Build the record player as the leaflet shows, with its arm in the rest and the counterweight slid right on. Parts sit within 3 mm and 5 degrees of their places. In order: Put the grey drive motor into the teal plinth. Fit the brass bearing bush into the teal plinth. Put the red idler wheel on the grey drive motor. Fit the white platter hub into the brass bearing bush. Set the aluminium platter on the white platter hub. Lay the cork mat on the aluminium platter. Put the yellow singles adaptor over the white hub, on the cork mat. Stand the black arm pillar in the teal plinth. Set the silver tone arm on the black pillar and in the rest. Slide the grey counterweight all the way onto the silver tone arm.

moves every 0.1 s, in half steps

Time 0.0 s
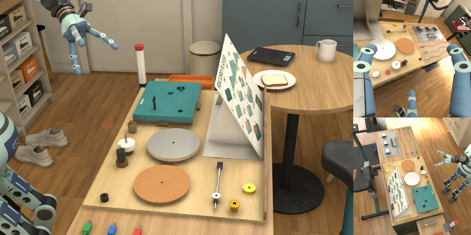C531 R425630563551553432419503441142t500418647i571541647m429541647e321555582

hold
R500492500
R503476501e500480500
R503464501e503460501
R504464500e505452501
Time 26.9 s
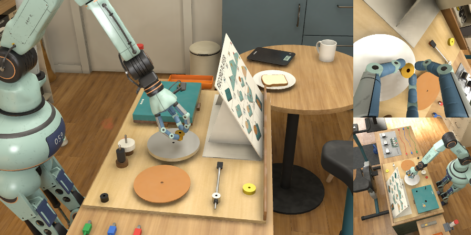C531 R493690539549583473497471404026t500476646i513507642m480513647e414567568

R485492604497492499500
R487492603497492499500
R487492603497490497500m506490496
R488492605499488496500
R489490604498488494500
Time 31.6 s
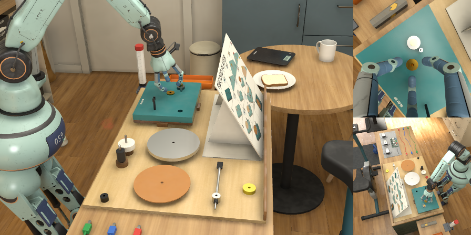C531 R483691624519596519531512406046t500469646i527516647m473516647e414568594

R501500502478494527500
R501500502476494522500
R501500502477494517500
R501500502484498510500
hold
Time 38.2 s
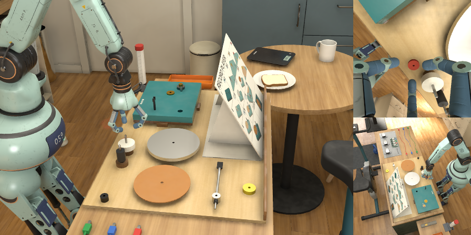C531 R445700560500600500534500406046t500466637i525515633m474515633e405561570

R488512479t500508499i488493494m512493494
R499502496t500497503i499500500m501500500
Rt500498498i502501501
Rt500499497
R500512500t500503497
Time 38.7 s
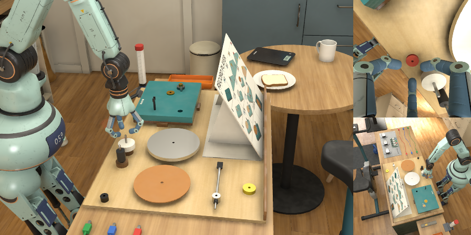C531 R444702558500600500534500406039t500470634i523513632m478513632e406562569

R503536501
R503546501m499500500
R503542501t500501500
R501526502
R498512501
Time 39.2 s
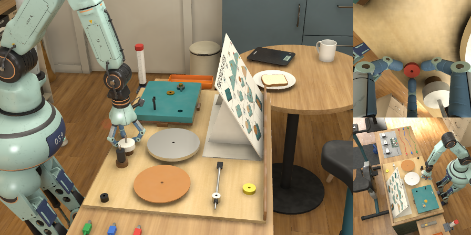C531 R444712558500600500534500406039t500472633i524513632m476514633e414568567

hold
hold
hold
Rt500505500i496498500m504498500
hold
Ri496498500m504498500
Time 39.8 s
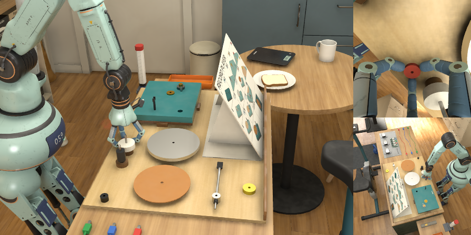C531 R444712558500600500534500406031t500477633i521512632m479512633e415568567

Rt500503500i496498500m504497500
Rt500503500i496498500m504497500
Rt500498500i500499500m501500500
Rt500500498i497498498m503499498
Rt500502498i496497497m505498497
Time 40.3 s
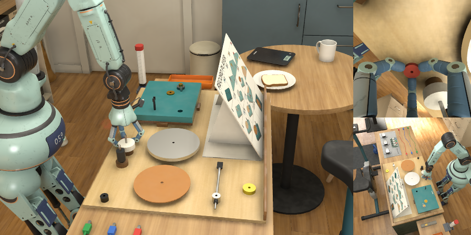C531 R444712558500600500534500406028t500477632i519510633m481511633e415568567

R503486503500498500500i496498497m504498497
R507458508t500503499i495498498m505497498
R514438520500494500500
R527432539500486500500m504498498
R539436554500482500500
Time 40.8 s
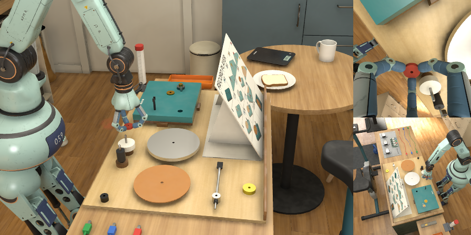C531 R448700563500600499539499408027t500478632i518510632m482510632e406561571

R548440566500480500500
R552448572500478500500
R556454577502476499500
R557460579502476499500
R558466581500476500500
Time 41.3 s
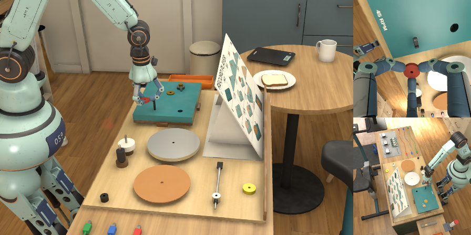C531 R462686583501600499558499418027t500478632i518510632m482510632e403559580

R561474584500476500500
R562480586503478501500
R561486584502478499500
R562492586502476499500
R562500588502476499500
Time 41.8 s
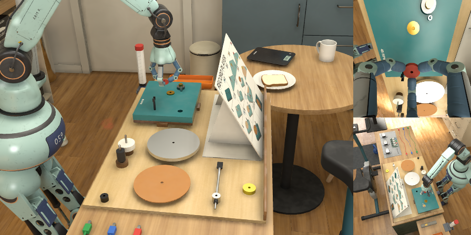C531 R479681606500600499575499433027t500478632i518510632m482510632e412565590

R561512584502476499500
R554524578502478499500
R548536567502482499500
R535544549499486498500
R520548527499492498500
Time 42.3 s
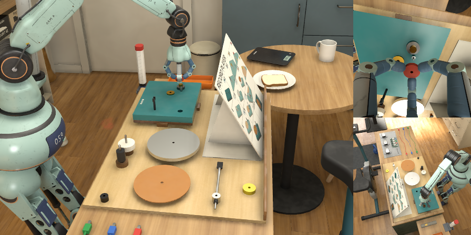C531 R493689627500600499586500449027t500478632i518510632m482510632e424579601

R507536508
R500518500
R499504498502500499500
R500500500
hold
R500502500i496497498m504497498
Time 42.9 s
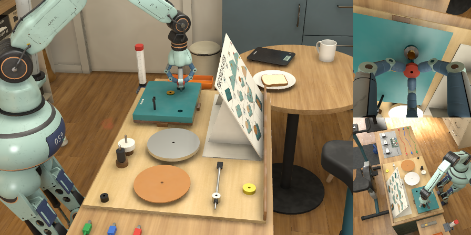C531 R494693627500600500586500450027t500478632i518510632m482510632e426582602

R500508500
R501512502
R501512502
R500512500
R500514500
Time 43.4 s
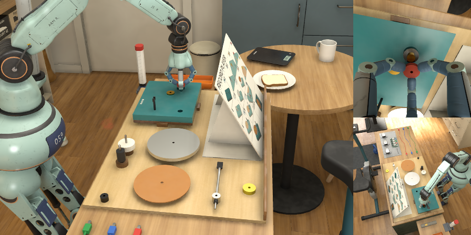C531 R494696627500600500586500450027t500477632i518510632m481510632e427583602

R500512500
hold
hold
hold
hold
R500506500
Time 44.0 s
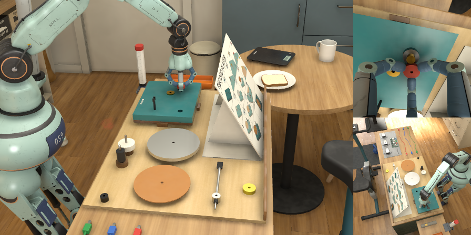C531 R494697627500600500586500450027t500477632i518510632m481510632e428584603

R500512500
R500510500
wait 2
Rt500501500i498499499m502499499
R500500500t500499500i499500500m501500500
Rt500498500i502501500m498501500
R500496500t500496500i504502500m496502500
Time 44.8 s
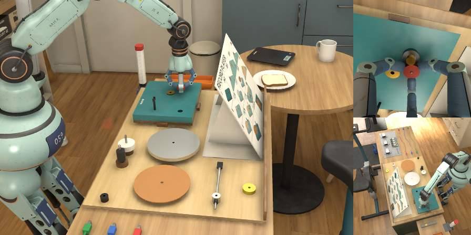C531 R494699627500600500586500450029t500476632i519510633m481510633e428584603

R500482500
R500468500i503502500m497502500
R500476500
hold
Rm500501500
Ri500501500
Ri501501500m500501500
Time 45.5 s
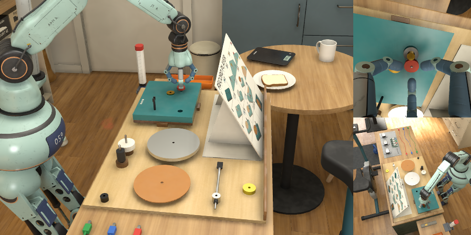C531 R494694627500600500586500450037t500473632i523513633m477513633e427582602

Rt500489506i510506506m491506506
Rt500462511i533519512m467519512
Rt500438504i557533504m442533504
Rt500434491i560535491m439535491
Rt500456485m459524485
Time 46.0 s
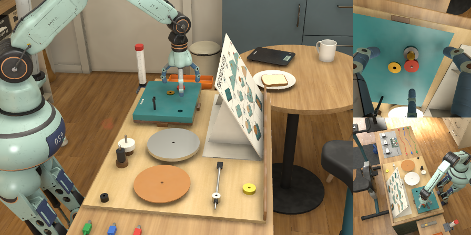C531 R494694627500600500586500450142t500414640i574543642m425543642e427582602

Rt500477487i521512487m479512487
Rm492505493
hold
R499498498500502500500t500507506i494497503m505497503
R496494482508510497500t500512510i489494508m511493508
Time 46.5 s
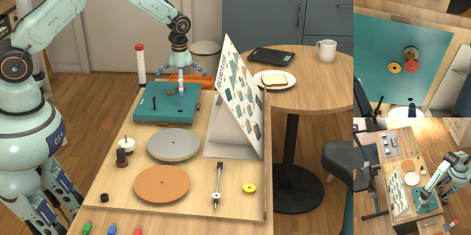C531 R494694627500600500586500449142t500393628i593554630m406555630e427582602

R489490464515520494500t500512510i489494509m511494508
R484488451517528494500t500512509i489494508m510494508
R485488448519530493500t500511508i489493509m509495507
R485486448518532491500t500511507i488493508m512493508
R483486449514532491500t500510506i489494506m512493507
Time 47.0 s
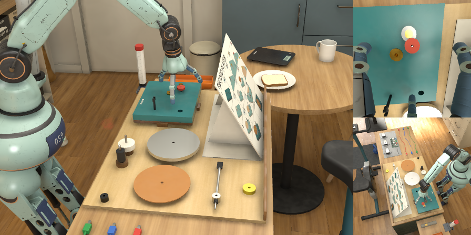C531 R491691615509598515571504430142t500412643i577544643m422545642e421573591

R481488447511534490500t500509503i488493503m511494505
R482488447511534490500t500508502i490494502m508495503
R481488449510534488500t500506500i489494500m512493501
R480490452508534488500t500504500i490494500m511494500
R480490452507532489500t500505500i490494500m510494500
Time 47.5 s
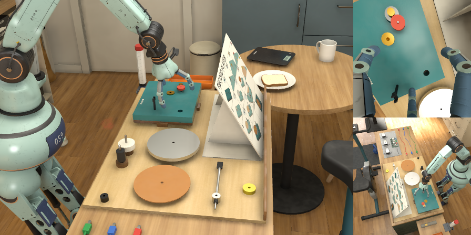C531 R486687601526595519545506411127t500424647i559534647m439535647e411564583

R479490448504534488500t500509500i490494500m510494500
R477492449501534487500t500510500i490494500m510494500
R475492450500534487500t500509500i490494500m510494500
R473494450498534488500t500509500i490494500m510494500
R471496451496536489500t500509500i496498500m509495500
